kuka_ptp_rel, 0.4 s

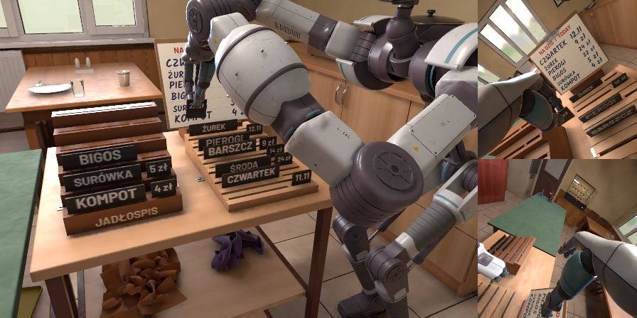R joints 148 44 -63 94 80 -107 46, 722 -221 511, 0 0 -100, 100 0 0, 119, tips 21 -14 152, 30 130 154, 6 130 155. L joints 107 27 -48 101 88 -81 -20, 726 -50 212, 12 -13 -99, -9 99 -14, 0, tips 22 -46 153, 33 -67 154, 9 -65 154. Torso joints 299. Base. Camera 889 829 454, -28 -86 -42, -95 30 1

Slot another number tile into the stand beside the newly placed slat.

L: PTP_REL {A1 1.04, A2 0.88, A3 1.89, A4 -10.26, A5 1.07, A6 -1.08, A7 -12.10}
